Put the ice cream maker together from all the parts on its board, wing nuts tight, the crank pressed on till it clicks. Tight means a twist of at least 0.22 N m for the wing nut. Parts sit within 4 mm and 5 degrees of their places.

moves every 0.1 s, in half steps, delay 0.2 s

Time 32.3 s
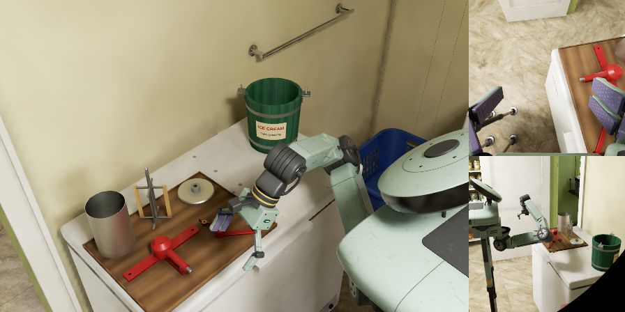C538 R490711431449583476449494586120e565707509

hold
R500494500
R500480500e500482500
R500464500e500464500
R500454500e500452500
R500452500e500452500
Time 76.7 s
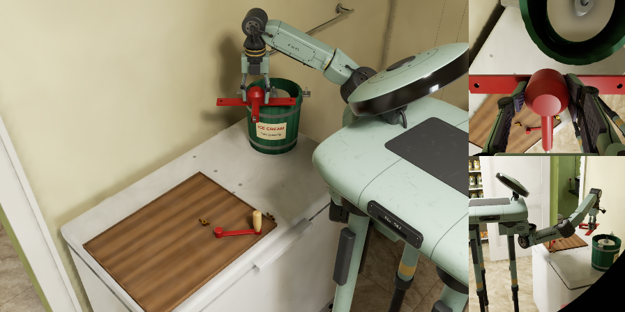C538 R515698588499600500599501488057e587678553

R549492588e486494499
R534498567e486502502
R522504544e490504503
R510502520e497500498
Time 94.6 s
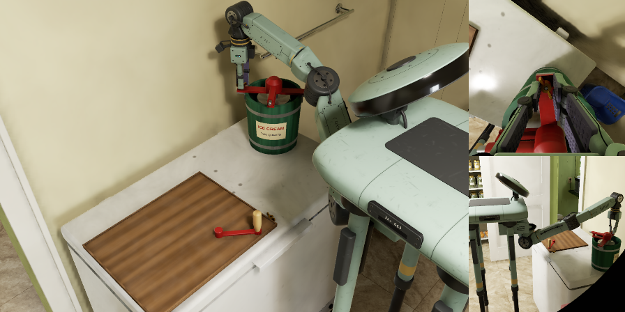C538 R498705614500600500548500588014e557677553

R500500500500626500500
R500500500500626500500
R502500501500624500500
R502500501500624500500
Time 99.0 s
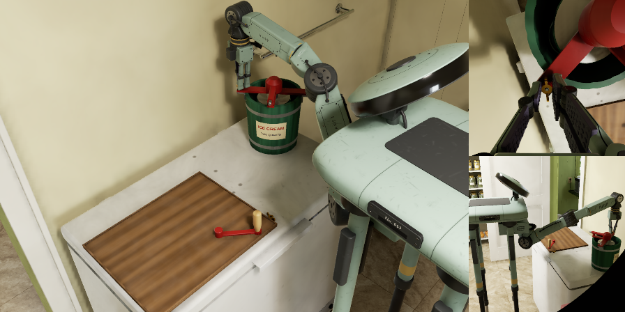C538 R499705614500600500567500426024e556674551

R498500499500376500500
R500498500500378500500
R500500500500376500500
R500502500500376500500
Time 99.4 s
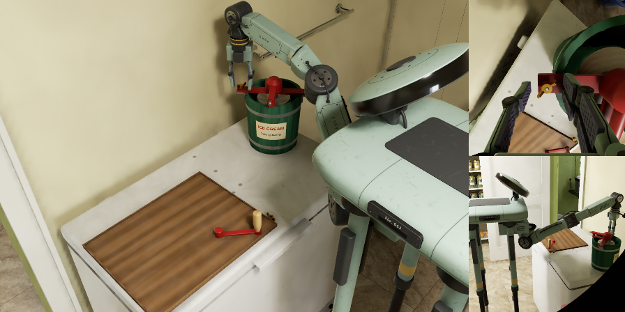C538 R498705614500600500600500506050e556676552

R501500498500376500460
R501500498500374500460
R500500500500386500460
R500500500500426500460
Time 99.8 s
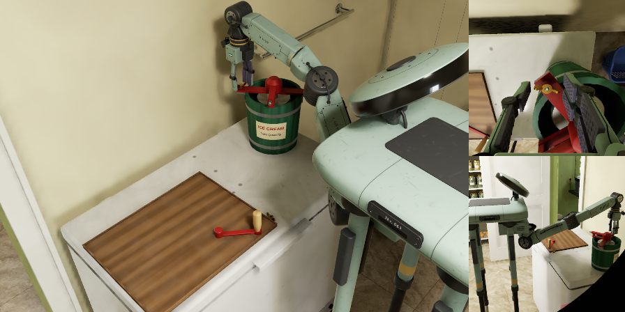C538 R498705614500600500548500588043e557677553

R500500500500478500465
R498500499500544500500
R495500496499596502500
R499500502500620500500
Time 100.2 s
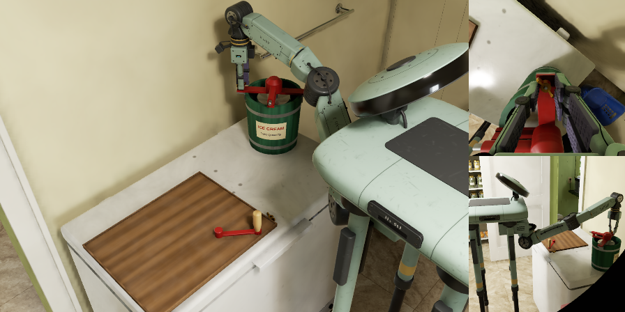C538 R499705614500600500522500598018e557678554

R499500502500624500500
R499500502500626500500
R499500502500624500500
R500500503500624500500e500484490
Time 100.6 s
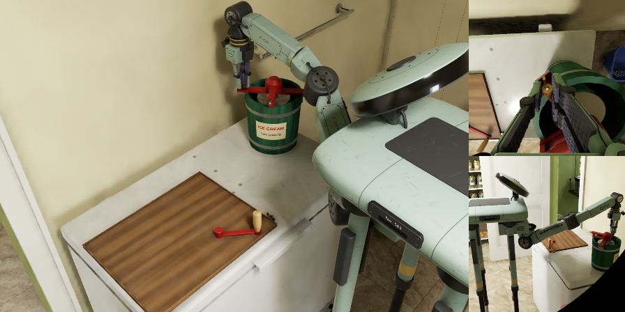C538 R498705613500600500593500538014e557677553

R500500503501624498500
R502500501501624498500
R502500501501626498500
R502500501500624500500
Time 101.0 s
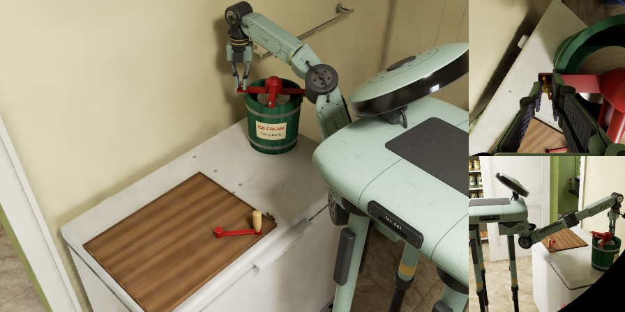C538 R498705614500600500592500462014e556674551

R502500501500606500536
R502498501500524500500
R500500500500434500500
R500500500500386500500
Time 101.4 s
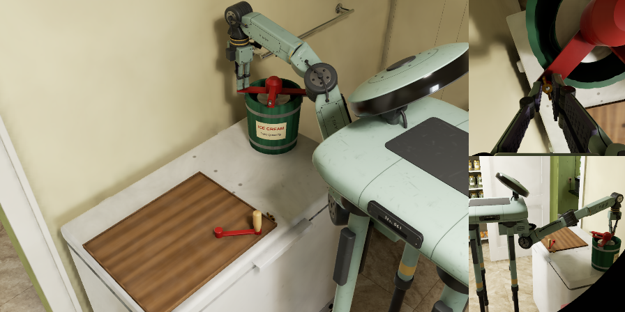C538 R498705614500600500539500408019e556673551

R500500500501376498500
R500500500500376500500
R498502499500376500500
R500500500500376500500
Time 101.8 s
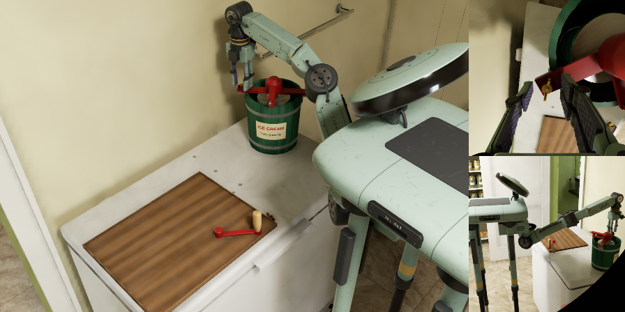C538 R498705614500600500596500472050e556675552

R501500498500376500500
R501500498500374500500
R500500500500378500460
R500500500500378500460
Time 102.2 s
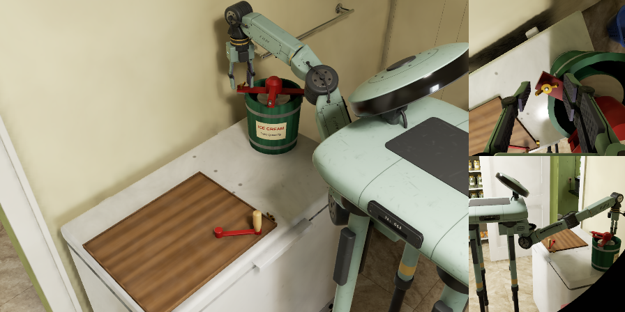C538 R498705614500600500587500549050e557676553

R500500500500384500460
R500500500500428500460
R500500500500480500464
R497500498500544500500
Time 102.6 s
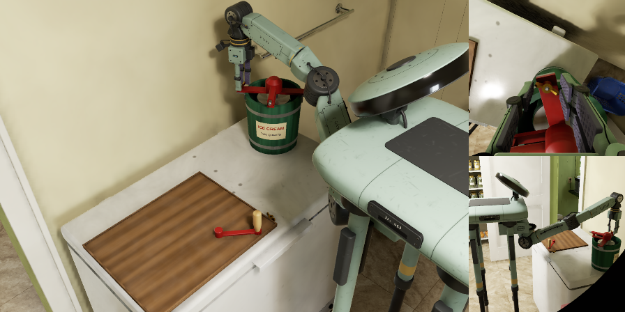C538 R498705614500600500522500598033e557678554

R495500496500594500500
R498500499500622500500
R499500502500628500500
R499500502500626500500
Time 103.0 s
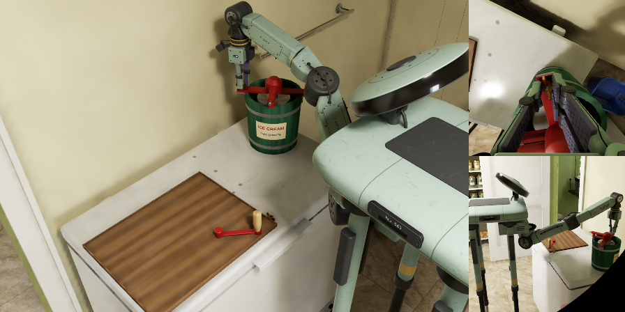C538 R498705613501600500558500582014e557677553

R499500502502626501500
R500500503502624501500
R500500503500622500500
R500500503500622500500
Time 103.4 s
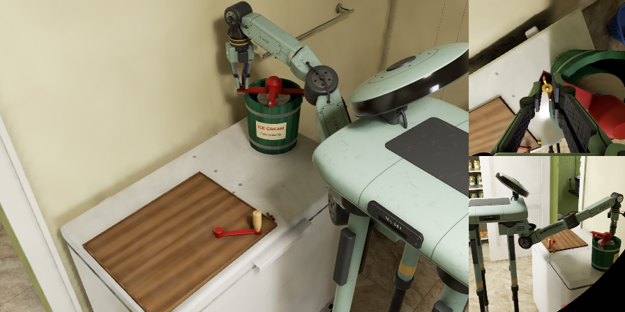C538 R498705613500600500600500504014e557676553

R502500501500626500500e497486490
R502500501501624498500
R502500501501608498535
R502498501500526500500
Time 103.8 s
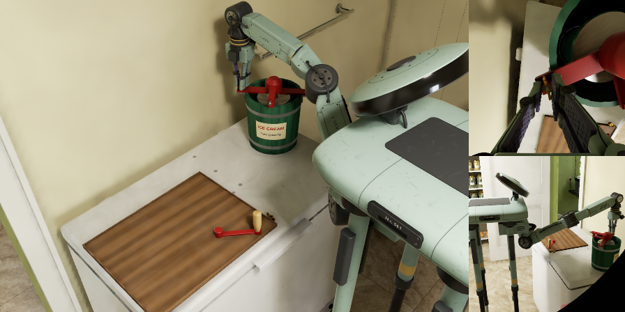C538 R498705614499600500567500425014e556673551

R502500501500434500500
R500500500500386500500
R498500499500376500500
R498500499500376500500
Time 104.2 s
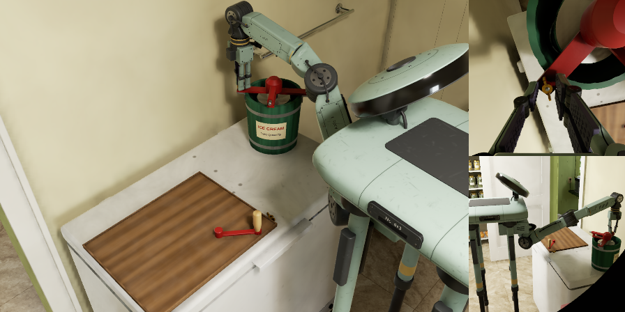C538 R498705614500600500575500434039e557674551

R500502500501374498500
R501500498501376498500
R501500498500378500500
R500500500500376500500
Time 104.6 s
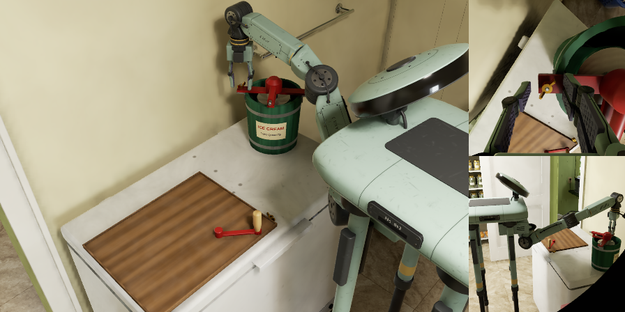C538 R498705614500600500600500506049e557676552

R500500500500376500460
R500500500500376500460
R500500500500384500460
R500500500500426500460
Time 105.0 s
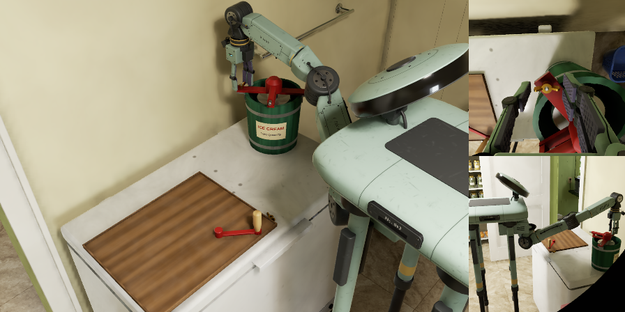C538 R498705614500600500558500582046e557677553

R500500500500480500464
R498500499500544500500
R495500496500594500500
R497500498500620500500
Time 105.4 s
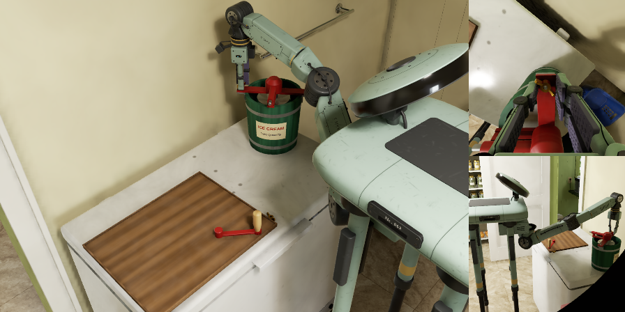C538 R499705614500600500523500597020e557678554

R499500502500626500500
R499500502500628500500
R499500502500624500500
R500500503500624500500e499486492
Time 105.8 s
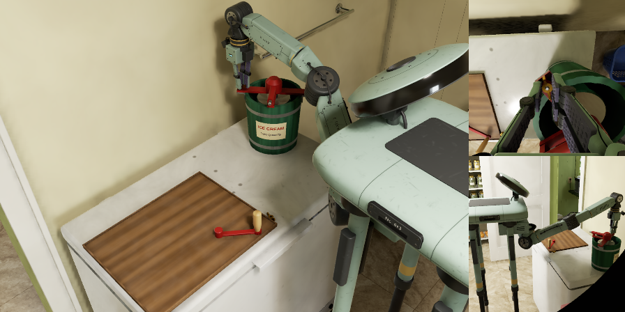C538 R498705613500600500593500538014e557677553

R500498503500624500500
R500498503500626500500
R500498503501626498500
R503498502501624498500
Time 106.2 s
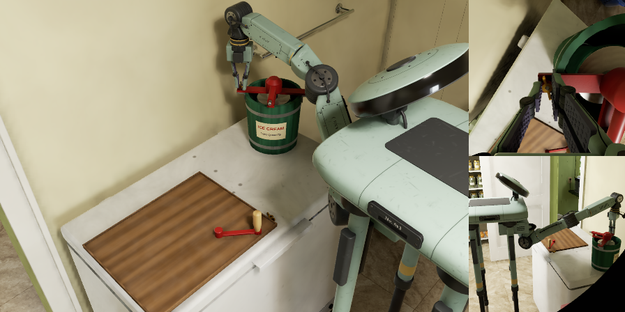C538 R498705614500600500588500452014e557674552

R503498502501616498500
R503498502500576500500
hold
hold
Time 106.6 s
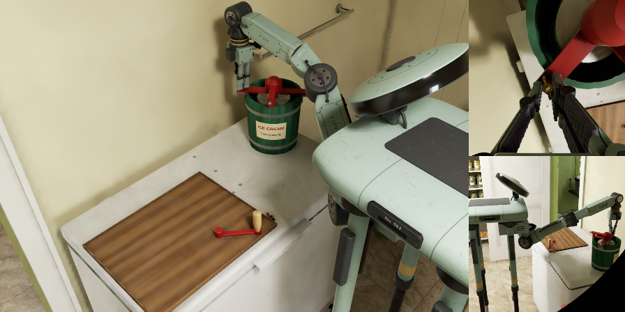C538 R498705614500600500533500406014e556673551

hold
R503498500501450498535
R503498500501400498500
R502498501500378500500
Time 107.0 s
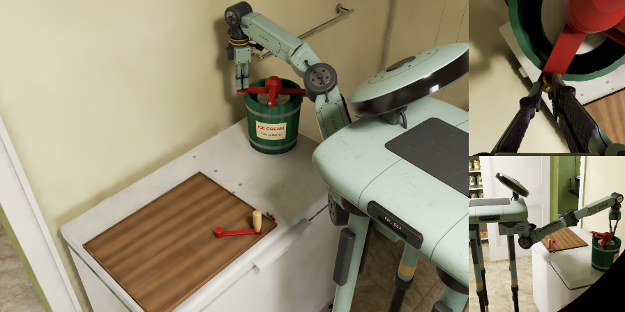C538 R498705614500600500531500405014e556673551

R500502500500374500500
R498502499500376500500
R498500499500374500500
R500500500500376500500
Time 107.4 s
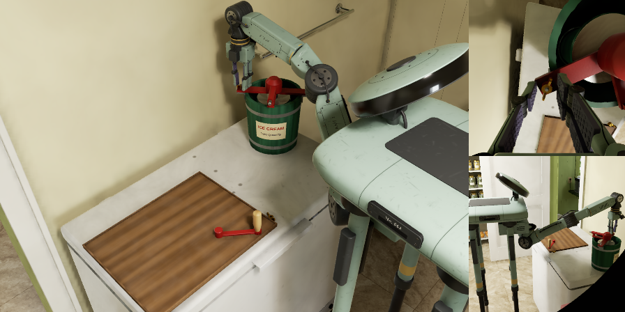C538 R498705614500600500592500462040e557675552

R500500500500376500500
R501500498500378500500
R501500498500376500460
R500500500500374500460
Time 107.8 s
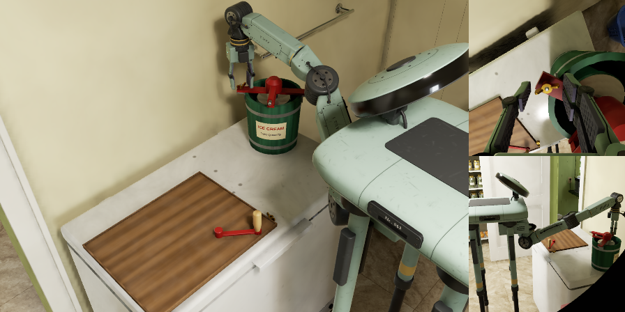C538 R498705614500600500582500558049e557677553

R502500501500384500460
R500500500500428500460
R500500500500480500464
R498500499500544500500
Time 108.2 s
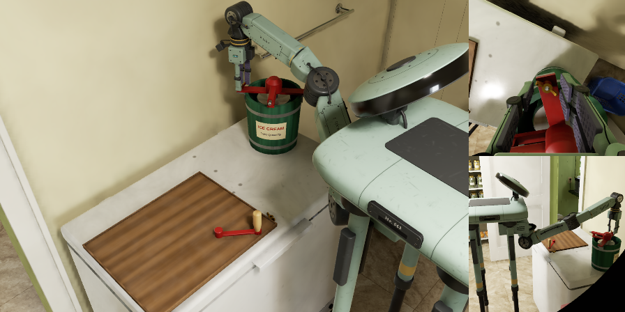C538 R498705614500600500522500598032e557678554

R495500496500594500500
R496500499500622500500
R499498502500626500500
R499498502500626500500
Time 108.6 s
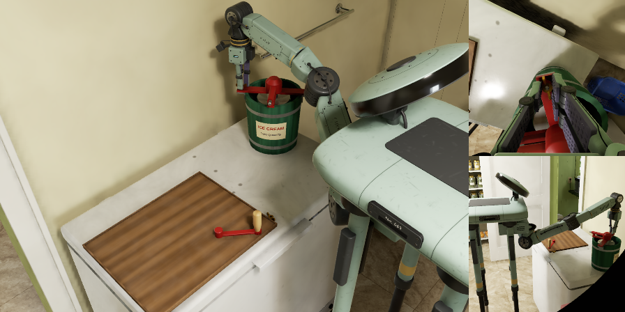C538 R498706613500600500558500582014e557678554

R499498502500626500500
R500498503503626500500e499484492
R500498503501624498500
R500498503500628500500
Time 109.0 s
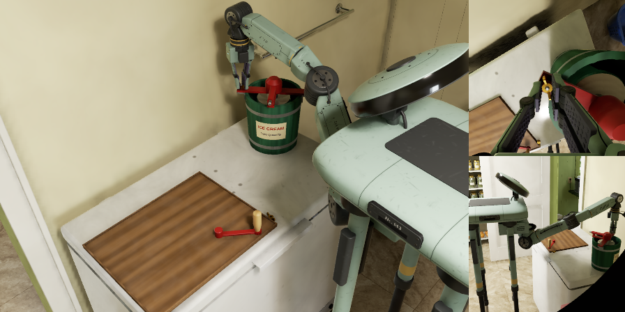C538 R498706613500600500600500496014e557676552

R502498501500624500500
R503498502501626498500
R503498502501610498535
R503498502501528498500
